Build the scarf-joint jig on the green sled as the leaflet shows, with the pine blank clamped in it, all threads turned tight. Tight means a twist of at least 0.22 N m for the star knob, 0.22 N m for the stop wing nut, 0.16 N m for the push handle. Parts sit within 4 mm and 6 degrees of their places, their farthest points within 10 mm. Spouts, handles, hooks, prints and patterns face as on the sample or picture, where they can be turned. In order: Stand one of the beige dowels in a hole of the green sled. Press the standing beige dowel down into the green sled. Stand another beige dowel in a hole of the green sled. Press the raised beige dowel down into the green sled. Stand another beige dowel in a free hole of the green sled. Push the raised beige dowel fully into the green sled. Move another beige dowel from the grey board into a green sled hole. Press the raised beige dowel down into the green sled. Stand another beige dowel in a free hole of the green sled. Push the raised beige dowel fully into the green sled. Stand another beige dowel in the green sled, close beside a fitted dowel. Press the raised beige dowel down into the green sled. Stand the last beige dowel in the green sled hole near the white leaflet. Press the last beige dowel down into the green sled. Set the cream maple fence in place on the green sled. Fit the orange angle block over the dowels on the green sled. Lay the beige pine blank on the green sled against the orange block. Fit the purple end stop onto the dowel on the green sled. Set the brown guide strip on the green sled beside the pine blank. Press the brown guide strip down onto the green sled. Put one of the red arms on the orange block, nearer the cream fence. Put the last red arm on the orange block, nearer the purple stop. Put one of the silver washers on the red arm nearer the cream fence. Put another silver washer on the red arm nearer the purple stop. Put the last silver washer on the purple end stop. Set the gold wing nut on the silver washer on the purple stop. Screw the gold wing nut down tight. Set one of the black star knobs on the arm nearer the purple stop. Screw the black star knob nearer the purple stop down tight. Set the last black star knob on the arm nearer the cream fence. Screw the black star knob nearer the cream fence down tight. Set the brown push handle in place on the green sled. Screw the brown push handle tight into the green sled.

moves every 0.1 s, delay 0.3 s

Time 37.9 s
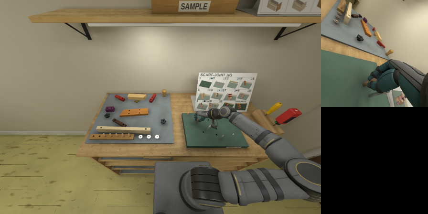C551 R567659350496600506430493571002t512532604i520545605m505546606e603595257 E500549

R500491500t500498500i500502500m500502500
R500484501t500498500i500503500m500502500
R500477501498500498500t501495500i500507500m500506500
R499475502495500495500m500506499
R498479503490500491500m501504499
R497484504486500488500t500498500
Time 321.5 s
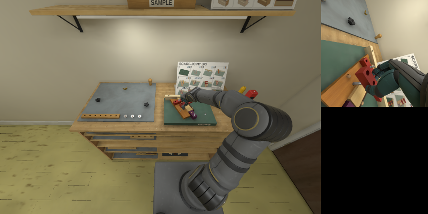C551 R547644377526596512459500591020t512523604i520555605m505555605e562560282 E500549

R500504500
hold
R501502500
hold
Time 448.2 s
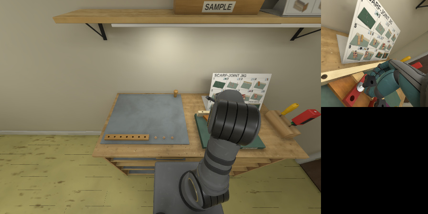C551 R599642353500600500587500549029t513518605i520559605m505560605e542556280 E500549

hold
hold
hold
R499500501
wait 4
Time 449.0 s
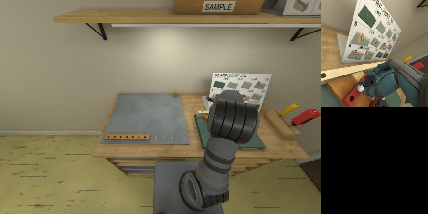C551 R600643353500600500587500549029t513518605i520559605m505560605e542556280 E500549

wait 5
R501503500
R501506500
R501508500
R501507500
R500505500
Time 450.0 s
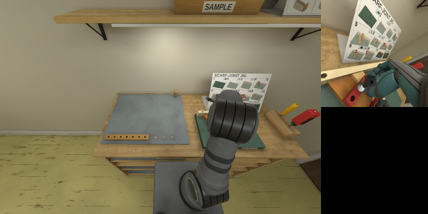C551 R600643353500600500587500549029t513518605i520559605m505560605e542556281 E500549

R500505500
R500504500
R500504500
R501503500
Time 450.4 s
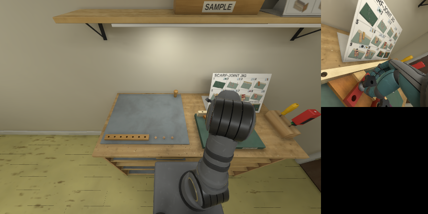C551 R600645353500600500587500549029t513518605i520559605m505560605e542557282 E500549

hold
hold
hold
R500502500501500500500
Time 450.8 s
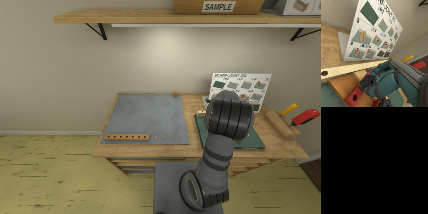C551 R600647353500600500587500549029t513518605i520559605m505560605e542557283 E500549

R500504500
R500505500
R500505500
hold
R501503500
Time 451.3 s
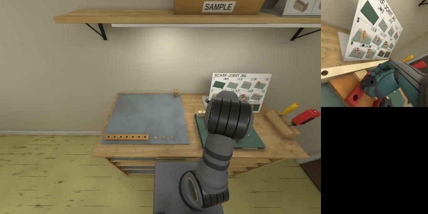C551 R600647353500600501587500549029t513518605i520559605m505560605e542557283 E500549

hold
R501501500t499506498i499496499m500497499
Rt499508498
Rt499509498i499495499m500496499
Rt500510498
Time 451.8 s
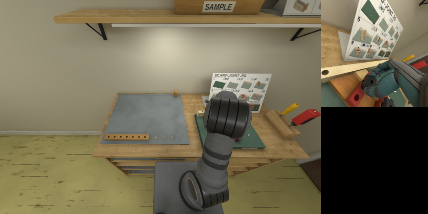C551 R600649353500600501587500550029t513518604i520559605m505560605e542558284 E500549

hold
Rt500505499i500497499m500498499
Rt500499500i499500500m500500501
Ri500501500m500501500
Rt500498500i500502500m500502500
Rt500498500i500502500m500503500
Rt500497500i500503500m500503500
Rt499491500i500510500m500508500
Rt499487500i500515500m500513500
Rt499488500m500513500
Rt500492500
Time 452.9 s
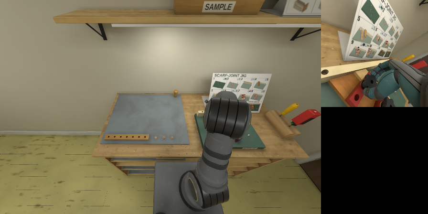C551 R600649353500600501587500549036t514514604i520563605m505564605e542558284 E500549

hold
hold
hold
hold
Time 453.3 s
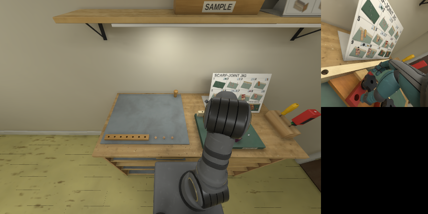C551 R600649353500600501587500549063t513502604i520577605m505577605e542558284 E500549

R501499501501500497500
R502497501504500493500
R503496501506500489500
R503494502507500487500
R503494503506500488500
R503494504
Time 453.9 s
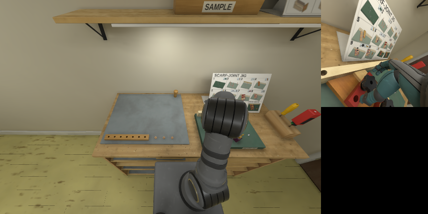C551 R600648353504600503587495549064t513501604i520577605m505577605e540558284 E500549

R503497503
R503498502501500498500
hold
hold
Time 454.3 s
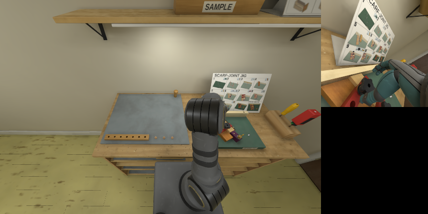C551 R602647354515598509586482549064t513501604i520577605m505577605e531560287 E500549

R500500500
hold
R500500502
R500500511
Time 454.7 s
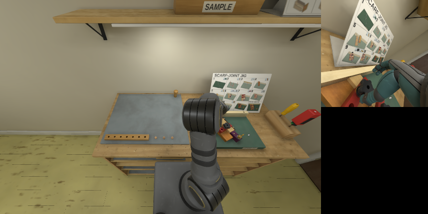C551 R602646354517598509585481549064t513501604i520577605m505577605e529561287 E500549

R502500521
R509500526500497500500
R517500526500494500500
R525500517500492500500t502503501
R529500506500491500500
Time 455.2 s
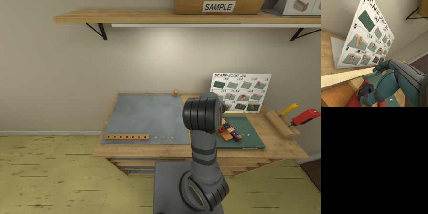C551 R602646358517598509585481549066t511499604i520577605m505577605e530561289 E500549

R527500491501490500500t499505501
R519500479501490500500t497505500
R505500472500490500500t496504500
R491501472500490500500t495501499
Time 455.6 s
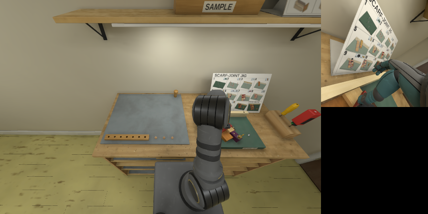C551 R609647363516598510581481555066t516499605i520577605m505577605e537563292 E500549

R478501480500490500500t495499499
R471501491500490500500t496496499
R470500505500490501500t497494500
R473501517499490501500t500493500
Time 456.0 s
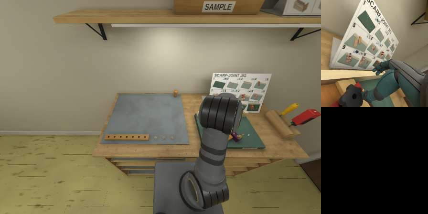C551 R610646355515598512575481564058t514507605i520577605m505577605e540560288 E500549

R484501527499490500500t502493500
R495501531500490500500t504496500
R509501529500491500500t506499501
R520500523500491500500t506503501
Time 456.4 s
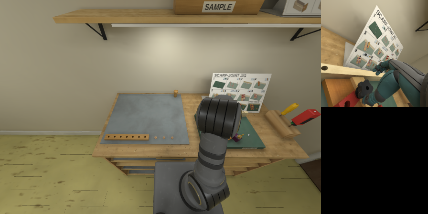C551 R601647357513598513567481572064t507501604i520577605m505577605e537558284 E500549

R528500510500491500500t504505501
R530499496501490500500t501508501
R523498482501490500500t497508501
R512499472501490500500t493504500
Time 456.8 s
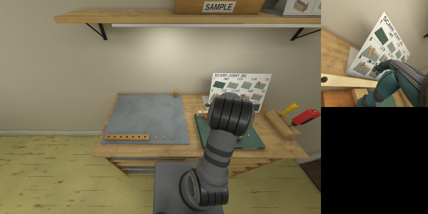C551 R603647365512598514559482578071t516494604i520577605m505577605e545559286 E500549

R496499471500490500500t492500500
R483500475500490500500t493497499
R473501486500490500500t495495499
R469501498500490500500t498493499
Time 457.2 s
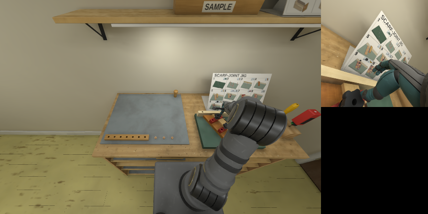C551 R609647361510598516551481584058t516507605i520577605m505577605e556558280 E500549

R471501512500490501500t500493499
R477501523500490501500t503493500
R490501529500491501500t505496500
R503501531500491500500t506500501
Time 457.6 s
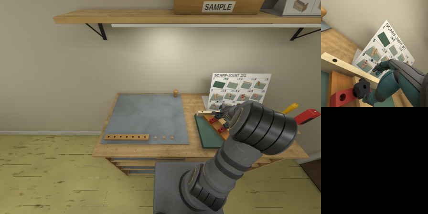C551 R602647356509598517542481589061t507504604i520577605m505577605e555556275 E500549

R517500525500491500500t506503501
R526500515500490500500t503505501
R529500499500490500500t500506501
R526500485500490500500t495506500
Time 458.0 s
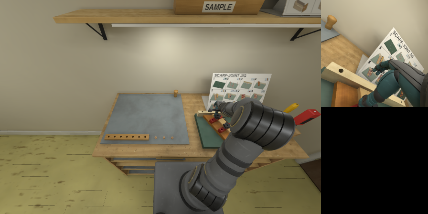C551 R598647365506598518532481593070t514495604i520577605m505577605e557557278 E500549

R515500474500491500500t493503500
R503500469500491500500t492498499
R488500472500490500500t494494499
R477500479500490500500t497492499
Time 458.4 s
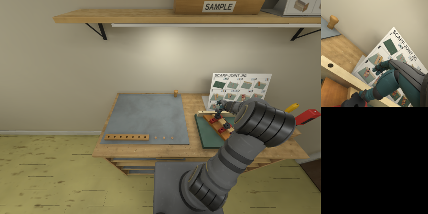C551 R605647365504598518522482596059t518506605i520577605m505577605e562560280 E500549

R470500493500490500500t499492500
R469500506500491500500t502493500
R475501519500491500500t504495500
R484501527500490500500t505497500
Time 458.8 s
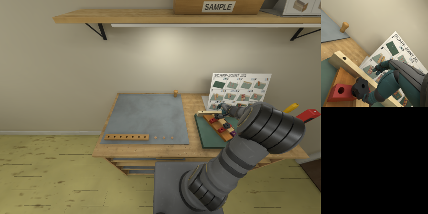C551 R602647357502598519512481598061t509504604i520577605m505577605e561558276 E500549

R498501530500490500500t506500500
R511500528500490500500t504503501
R523500517500491500500t501505501
R529500504500491500500t498506501
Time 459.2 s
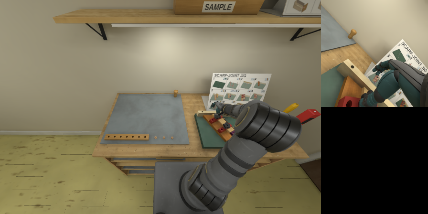C551 R594647362500598519501481598070t512495604i520577605m505577605e560558277 E500549

R528500488500491500500t494505500
R521501476500490500500t493501500
R507501470500490500500t492497499
R494501469500490500500t495494499
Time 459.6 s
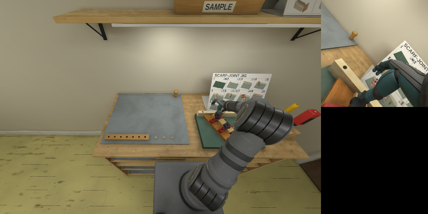C551 R599647367498598518491481598062t519503605i520577605m505577605e565562282 E500549

R480501476500490500500t497492499
R472500486500490500500t501492499
R469500501500490500500t503493500
R472500513500491500500t504495500
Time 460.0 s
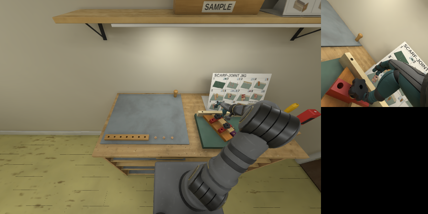C551 R601648359496598518481481596060t509505604i520577605m505577605e566562280 E500549

R481500524500491500500t506499500
R492501526499491500500t506502501
R507503509495493499500t504504501
R520505487490496497500t500506501
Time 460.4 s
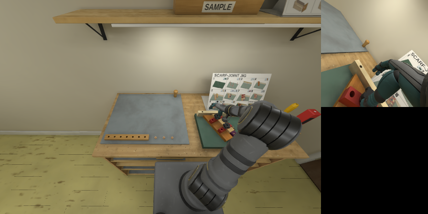C551 R592648359495598518471481594069t509495603i520577605m505577605e564560279 E500549

R526505473487499494500t497507501
R526506470486500493500t493502500
R520504479489500495500t489497499
R511502489t490498499
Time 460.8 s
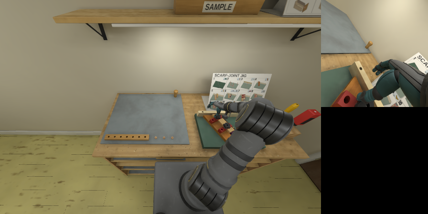C551 R593648360495599511464487592061t521504605i520577605m505577605e566562283 E500549

R504500496497500499500t496498499
Rt500499500
hold
hold
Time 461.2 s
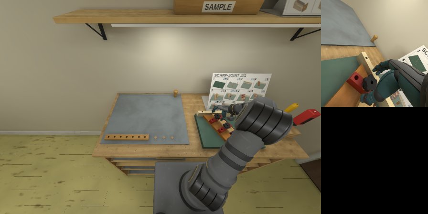C551 R599650353500600500463500593063t511502604i520577605m505577605e565562283 E500549

R500500501500496500500
R500500501500492500500e507503501
R500500500500486500500
R500500500500482500500
R500500500500479500500
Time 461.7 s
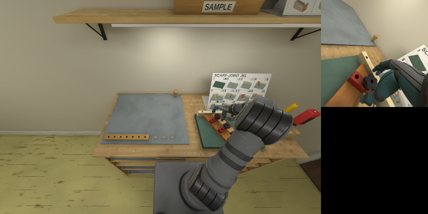C551 R599650353500600500463500593063t512501604i520577605m505577605e565562283 E500549

R500499500500478500500
R500499500500478500500
R500499500500478500500
R500500500500479500500
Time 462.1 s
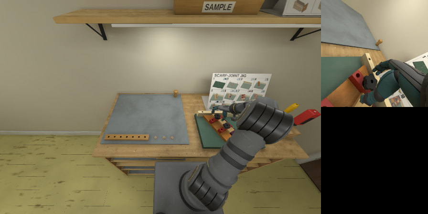C551 R599650353500600500448500585063t512501604i520577605m505577605e568564284 E500549

R500500500500479500500
R500500500500483500500
R500499500500487500500
hold
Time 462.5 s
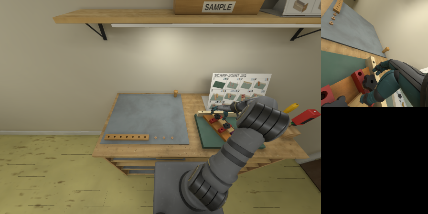C551 R599650353500600500429500570063t512501604i520577605m505577605e571567287 E500549

hold
hold
hold
Rt501506500i500494500m500495500
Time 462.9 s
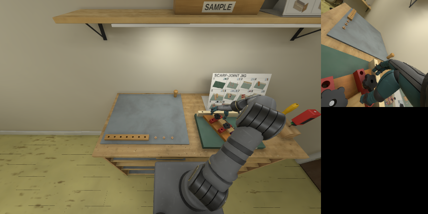C551 R599650353500600500418500558063t512501604i520577605m505577605e573570289 E500549

hold
Ri500494500m500495500
Rt500505500i500494500m500495500
Rt500505500i500495500m500495500
Rt500505500i500495500m500495500
